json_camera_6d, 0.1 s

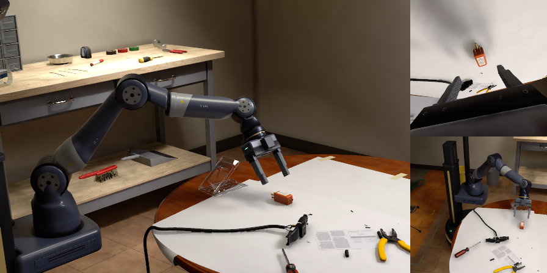R 208 118 1932, 42 89 -18, 74 -22 64, 85. Camera 1503, -4 -96 -28
{"arm": {"position": [0.208, 0.118, 1.932], "rotation": [-0.525, 0.402, 0.751, 0.741, -0.220, 0.635], "gripper": 0.085}}

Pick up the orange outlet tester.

{"arm": {"position": [0.208, 0.120, 1.932], "rotation": [-0.525, 0.401, 0.751, 0.741, -0.219, 0.635], "gripper": 0.078}}
